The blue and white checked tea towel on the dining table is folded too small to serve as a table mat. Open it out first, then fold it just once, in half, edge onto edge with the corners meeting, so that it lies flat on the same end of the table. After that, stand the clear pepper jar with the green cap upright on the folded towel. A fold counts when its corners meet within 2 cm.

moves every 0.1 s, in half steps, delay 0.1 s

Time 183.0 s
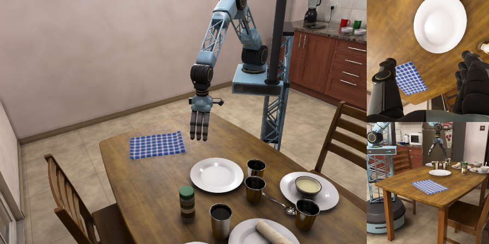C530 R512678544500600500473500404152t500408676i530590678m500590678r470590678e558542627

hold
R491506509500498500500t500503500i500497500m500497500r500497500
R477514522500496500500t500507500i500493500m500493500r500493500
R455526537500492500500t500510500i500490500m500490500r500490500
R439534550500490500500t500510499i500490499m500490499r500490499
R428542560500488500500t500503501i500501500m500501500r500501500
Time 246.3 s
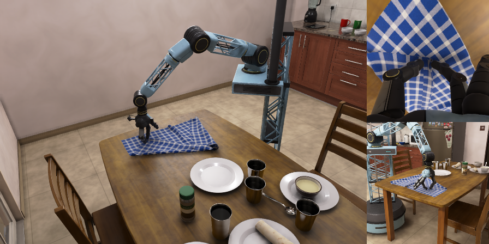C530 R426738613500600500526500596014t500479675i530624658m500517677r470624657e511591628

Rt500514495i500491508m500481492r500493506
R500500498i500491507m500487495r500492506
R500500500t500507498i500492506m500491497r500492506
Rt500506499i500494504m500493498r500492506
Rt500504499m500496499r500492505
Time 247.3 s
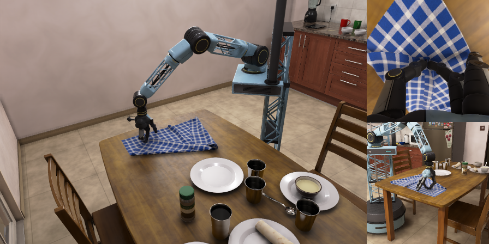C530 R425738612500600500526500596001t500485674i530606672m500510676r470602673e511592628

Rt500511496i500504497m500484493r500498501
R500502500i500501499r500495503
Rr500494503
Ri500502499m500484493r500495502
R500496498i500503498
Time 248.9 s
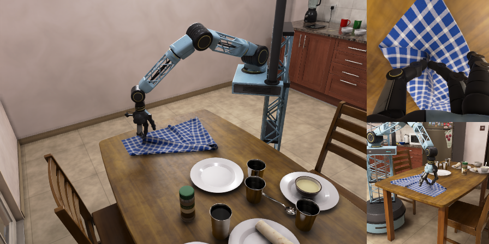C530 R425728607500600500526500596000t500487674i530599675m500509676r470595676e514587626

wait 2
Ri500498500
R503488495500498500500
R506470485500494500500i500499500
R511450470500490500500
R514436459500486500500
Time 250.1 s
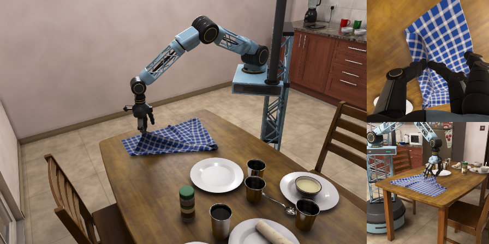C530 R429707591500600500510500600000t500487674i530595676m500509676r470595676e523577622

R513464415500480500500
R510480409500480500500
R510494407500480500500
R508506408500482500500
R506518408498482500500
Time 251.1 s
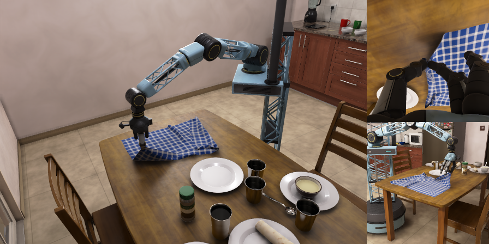C530 R433710547500600501476499597000t500487674i530595676m500509676r470595676e522605608

R503566439498480500500
R500560451496482503500
R500554462494488503500
R499546470493492505500
R500544476493492507500
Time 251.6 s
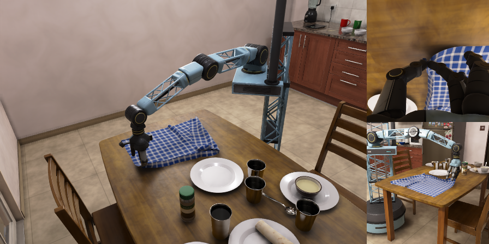C530 R433725533499600499462500592000t500487674i530595676m500509676r470595676e520626606

R503544477495492507500
R501540482495494505500
R500532488496496503500
R499514494
hold
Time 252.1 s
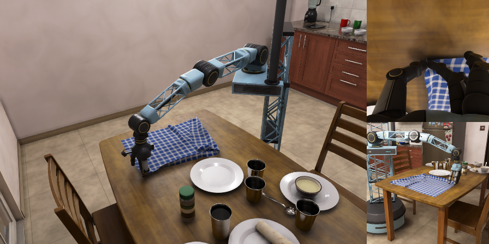C530 R433735529495600495457502590000t500486674i530595676m500509676r470595676e520632605

hold
hold
hold
R500490500
R500484502498500502500
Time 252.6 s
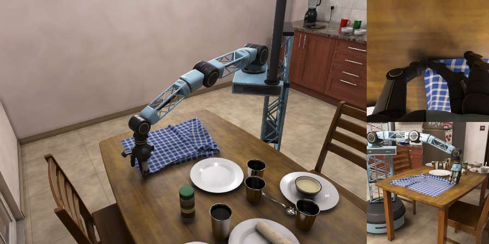C530 R433735528495600495457502590000t500486674i530595676m500509676r470595676e520631605

R499492504
R497508509500500500500
R494522511
R494520511
R499508506
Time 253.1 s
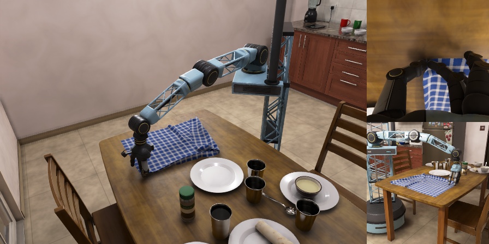C530 R432737530495600495457502590000t500487674i530595676m500509676r470595676e520631605

hold
R500500500
hold
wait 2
R500498500
R500496500t500503498i500508496m500492496r500508496
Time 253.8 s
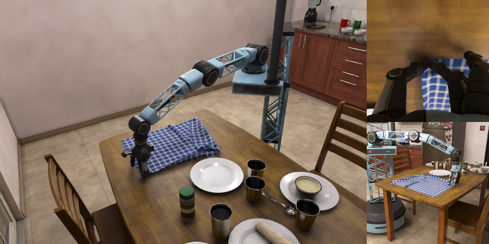C530 R432737530495600495457502590000t500487674i530595676m500509676r470595676e520631605

Rt500490501i500517491m500510501r500520489
Rt500480501i500523487m500522502r500522487
Rt500479502i500517489m500524503r500519487
Rt500486501i500514489r500513490
Ri500505496m500507500
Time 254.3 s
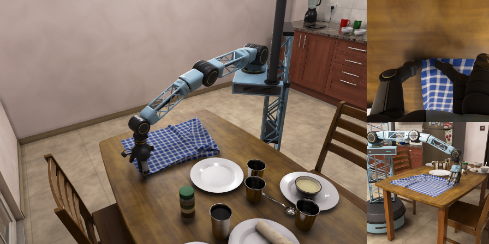C530 R432737530495600495457502590040t500468676i530617664m500531678r470621660e520631605

R500496502i500509492m500502500
R500480502i500505496
R502458502
R507438503
R514430510i500501499
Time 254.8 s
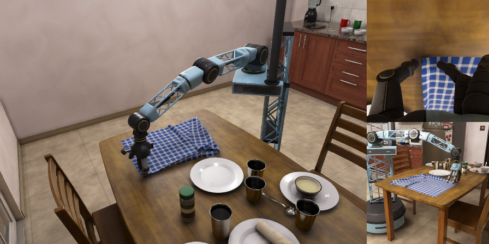C530 R433730531494600495457502590044t500465676i530623658m500533678r470624657e521623605

R526430522502494500500
R540436536504488497500e536388498
R556446550504478497500e539378504
R568454558505470495500
R577462565507466495500
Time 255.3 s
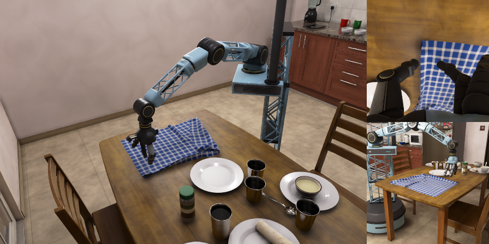C530 R444715540496600496445502583044t500465676i530623658m500533678r470624657e529594606

R580468569509464495500
R585482566507462495500
R589494565506462497500
R591504565504462497500
R591508563502462498500
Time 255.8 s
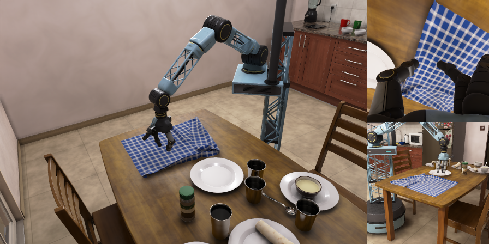C530 R465711557499600499421500562044t500465676i530623658m500533678r470624657e538570613

R589512565502462498500
R589514565502460500500
R591514563502460500500
R593514562502462498500
R591514565502462498500
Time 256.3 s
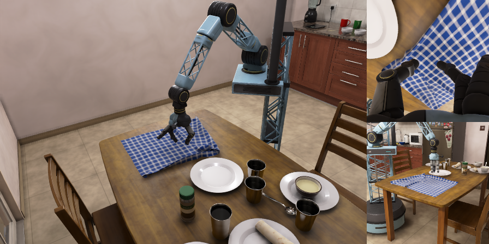C530 R488715572499600500405499531044t500465676i530623658m500533678r470624657e544556621

R589512563502462498500
R584512560502464500500
R578512557500466500500
R564510545500472498500
R546506533502480498500
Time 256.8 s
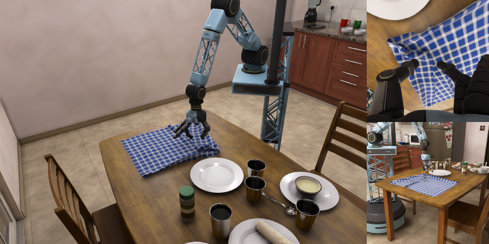C530 R508718587499600499400499501044t500465676i530623658m500533678r470624657e548547628

R525504516
hold
R500498500500500500500
hold
hold
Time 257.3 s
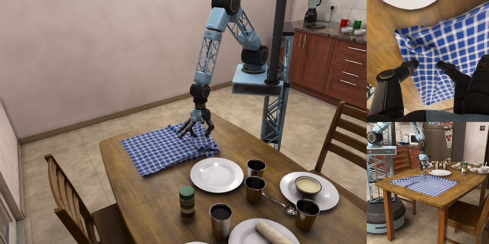C530 R511718589500600500400500497044t500465676i530623658m500533678r470624657e549546629

R500502500500512500500t500497500m500503500
R498506502500526500500t500494500m500506500
R496510503500542500500t500493500m500506500
R494510503500552500500t500495500
R494512501500558500500
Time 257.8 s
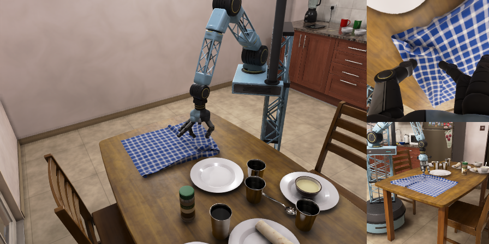C530 R511720589500600500403500523056t500459676i530623658m500539678r470624657e550548626

R496512501500562500500
R496514501500562500500
R494512501500564502500
R494514501502564502500
R496514501502562502500
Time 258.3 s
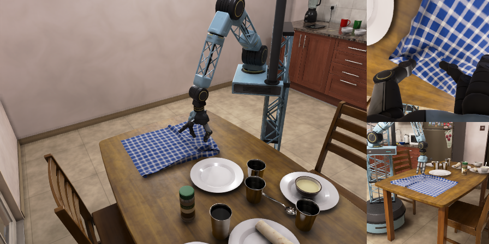C530 R509723589500600501429499571057t500459676i530623658m500539678r470624657e554551619

R496512501500558500500
R496510503500552500500
R496508503500542500500
R498508500500530502500
R498502500500516502500
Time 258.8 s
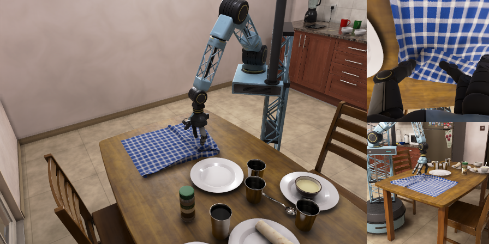C530 R508726589500600501464499593057t500459676i530623658m500539678r470624657e557554614

hold
hold
hold
R504514497500502500500
R505528493500504500500
R507538491500504500500
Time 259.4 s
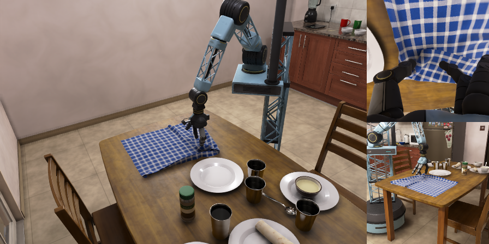C530 R509728589499600502468498595057t500459676i530623658m500539678r470624657e557556612

R507534493500504500500
R505530495
R502528498
R500526500
R500520502
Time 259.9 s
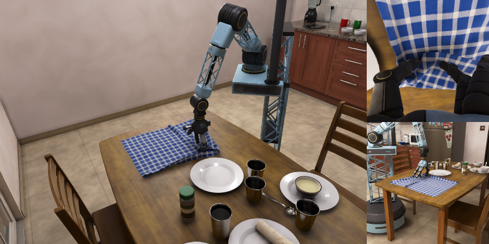C530 R509736587500600502469498595057t500459676i530623658m500539678r470624657e554562608

R500512502
R500504500
hold
Rm500501500
hold
Rt500504500m500497500
R499502504t500505500m500495500
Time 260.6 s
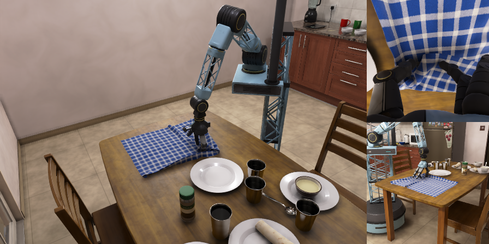C530 R509738588500600501469499595057t500459676i530623658m500539678r470624657e553563608

R499502506t500505500
R497504509t500505500m500495500
R499504508t500505500m500495500
R499504508t500505500m500495500
R499504508t500505500m500495500
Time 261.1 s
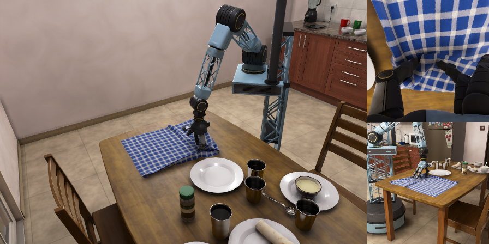C530 R509738589499600501469499595045t500464676i530623658m500532678r470624657e552562609

R497504509t500505500m500495500
R497504509t500505500m500496500
R497504509t500505500m500496500
R499504508t500505500m500496500
R499504508t500505500m500496500
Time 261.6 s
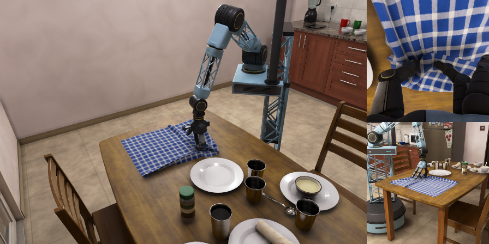C530 R508738591500600501470499595033t500470676i530623658m500526678r470624657e551562610

R499502508t500505500m500496500
R497504509t500505500m500496500
R497504509t500505500m500496500
R498502510t500505500m500496500
Rt500505500m500496500
